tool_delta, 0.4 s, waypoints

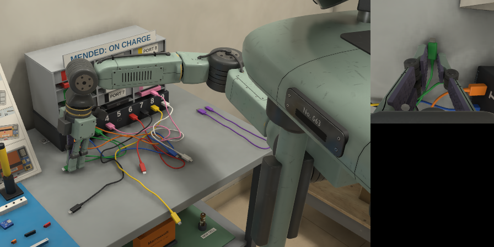R -276 715 975, -17 98 -3, -71 -10 70, 14. Base. Camera 737, 1 52 85, 100 -2 0

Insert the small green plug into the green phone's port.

R499502501512507501493
